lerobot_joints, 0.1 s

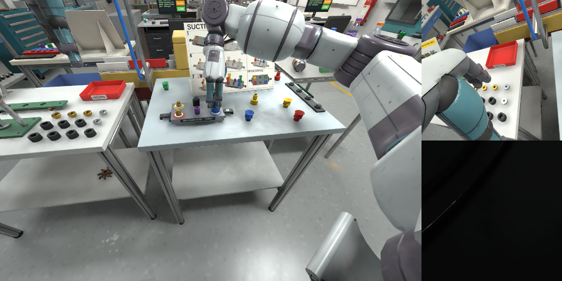R joints 125 67 -80 98 128 -103 -93, 620 -376 80, 0 0 -100, -65 76 0, 21, tips 21 37 153, 34 79 154, 9 79 154. L joints 139 24 -74 99 69 -98 70, 768 -45 265, 0 0 -100, -100 0 0, 119, tips 22 14 152, 30 -130 154, 6 -130 154. Torso joints 283. Base. Camera 240 -51 375, 55 -44 -71, -62 -78 0
{"right_j1.pos": 125.0, "right_j2.pos": 67.1, "right_j3.pos": -80.0, "right_j4.pos": 97.5, "right_j5.pos": 128.0, "right_j6.pos": -103.4, "right_j7.pos": -92.9, "right_grip.pos": 18, "right_thumb_x.pos": 21.3, "right_thumb_y.pos": 37.1, "right_thumb_z.pos": 152.7, "right_index_x.pos": 34.1, "right_index_y.pos": 79.1, "right_index_z.pos": 154.1, "right_middle_x.pos": 8.6, "right_middle_y.pos": 78.9, "right_middle_z.pos": 154.0, "left_j1.pos": 138.6, "left_j2.pos": 24.3, "left_j3.pos": -74.2, "left_j4.pos": 98.7, "left_j5.pos": 68.7, "left_j6.pos": -98.1, "left_j7.pos": 69.8, "left_grip.pos": 100, "left_thumb_x.pos": 21.5, "left_thumb_y.pos": 13.5, "left_thumb_z.pos": 151.9, "left_index_x.pos": 29.9, "left_index_y.pos": -129.7, "left_index_z.pos": 153.6, "left_middle_x.pos": 5.8, "left_middle_y.pos": -130.2, "left_middle_z.pos": 154.5, "t1.pos": 283.1, "forward.pos": 0.0, "left.pos": 0.0, "turn_left.pos": 0.0}

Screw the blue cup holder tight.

{"right_j1.pos": 125.1, "right_j2.pos": 67.1, "right_j3.pos": -80.0, "right_j4.pos": 97.5, "right_j5.pos": 128.0, "right_j6.pos": -103.5, "right_j7.pos": -92.8, "right_grip.pos": 14, "right_thumb_x.pos": 21.3, "right_thumb_y.pos": 39.5, "right_thumb_z.pos": 152.7, "right_index_x.pos": 34.1, "right_index_y.pos": 76.2, "right_index_z.pos": 154.1, "right_middle_x.pos": 8.6, "right_middle_y.pos": 75.4, "right_middle_z.pos": 154.0, "left_j1.pos": 138.6, "left_j2.pos": 24.3, "left_j3.pos": -74.2, "left_j4.pos": 98.7, "left_j5.pos": 68.7, "left_j6.pos": -98.1, "left_j7.pos": 69.8, "left_grip.pos": 100, "left_thumb_x.pos": 21.5, "left_thumb_y.pos": 13.6, "left_thumb_z.pos": 151.9, "left_index_x.pos": 29.9, "left_index_y.pos": -129.7, "left_index_z.pos": 153.6, "left_middle_x.pos": 5.8, "left_middle_y.pos": -130.2, "left_middle_z.pos": 154.5, "t1.pos": 283.1, "forward.pos": 0.1, "left.pos": 0.0, "turn_left.pos": 0.0}
